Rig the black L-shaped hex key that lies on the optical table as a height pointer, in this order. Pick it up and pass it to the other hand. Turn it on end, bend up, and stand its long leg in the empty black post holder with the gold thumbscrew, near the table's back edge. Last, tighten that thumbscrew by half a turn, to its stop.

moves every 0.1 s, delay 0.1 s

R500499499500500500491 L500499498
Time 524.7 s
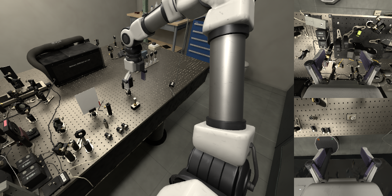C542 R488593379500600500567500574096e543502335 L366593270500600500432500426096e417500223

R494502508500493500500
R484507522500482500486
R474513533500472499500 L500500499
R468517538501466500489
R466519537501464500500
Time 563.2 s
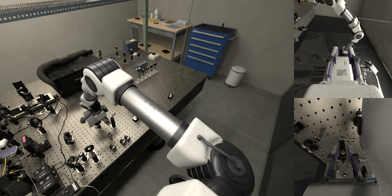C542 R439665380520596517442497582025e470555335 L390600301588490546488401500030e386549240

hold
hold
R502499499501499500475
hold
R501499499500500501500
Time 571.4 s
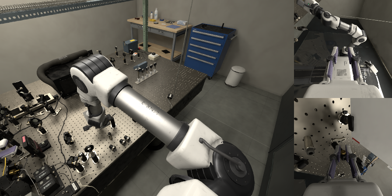C542 R439666379489579560453443567015e466549327 L389600301588490546488401500030e385550240

R500500499516500511500
R500500499519500513500
R501500499520499514500
R501500499518499513500
R501500500513500510500
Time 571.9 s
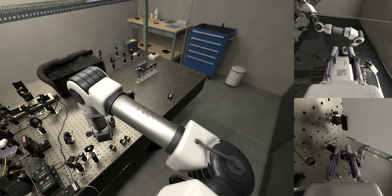C542 R440666379474553581468416545014e462559324 L389600301588489546488401500030e386550240

R502499500507500505511
R502499500504500503500
hold
hold
R501499500498500499500
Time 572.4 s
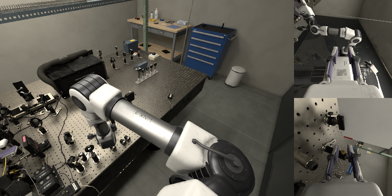C542 R440666379472546584473412539026e462563325 L390600301588489546488401500030e386550240

R500499500492500494500
R499498500484500488500
R499498499479500485500
R500497499477500484500
R500498499480500487500
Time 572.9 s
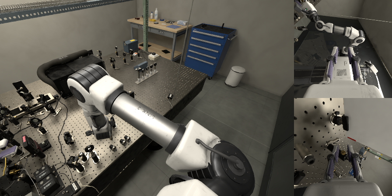C542 R440666379483570569457431559026e465552326 L390600301588489546488401500030e386550240

R501498500485500491500
R502499501490500494500
R503499501493500495475
hold
hold
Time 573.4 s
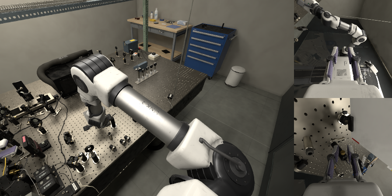C542 R440666379492582556450448570014e467548328 L389600301588489546488401500030e386550240

R501498500
hold
R502498499503500502500
R501498499506500504500
R501499498510500507500
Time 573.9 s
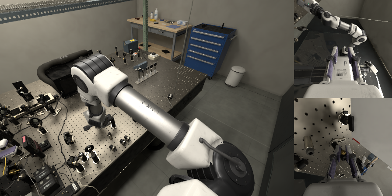C542 R440666379490580559452445568015e467549327 L389600301588489546488401500030e386550240

R500499498513500509500
R500499498516500511500
R501499498518501512500
R501500499518501513500
R501500500516500512500
